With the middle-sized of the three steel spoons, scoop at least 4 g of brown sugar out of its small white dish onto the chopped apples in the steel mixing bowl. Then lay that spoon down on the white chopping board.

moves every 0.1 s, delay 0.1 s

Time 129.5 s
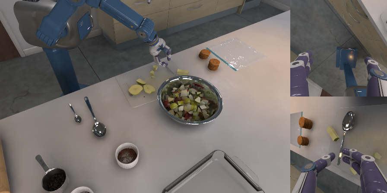C548 R536658460551585509436545438016t500483646i512516646m488517647e429576471 L516617564500600500477500403126t500575645i512426647m488426647e432561583

R494457496484502496500
R496465497487502496500
R497476498491502497500
R498487499494501499500
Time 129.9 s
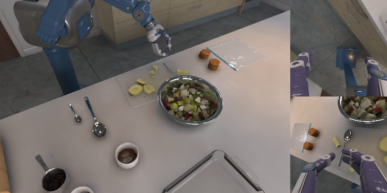C548 R534643458556583492437536432016t500483646i512516646m488516647e421569480 L516617564500600500477500403126t500575645i512426647m488426647e432561583

R498495500
hold
hold
hold
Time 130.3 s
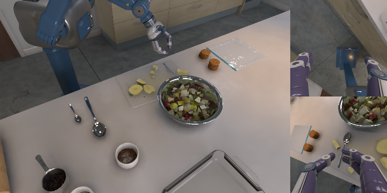C548 R534639458556582487436533430016t500483646i512516646m488516647e420568482 L516617564500600500477500403126t500575645i512426647m488426647e432561583

hold
hold
hold
hold
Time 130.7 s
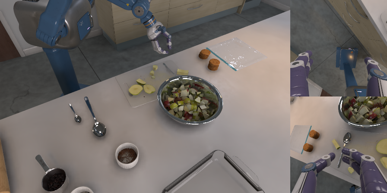C548 R534640458556582487436533430016t500483646i512516646m488516647e420568482 L516617564500600500477500403126t500575645i512426647m488426647e432561583

hold
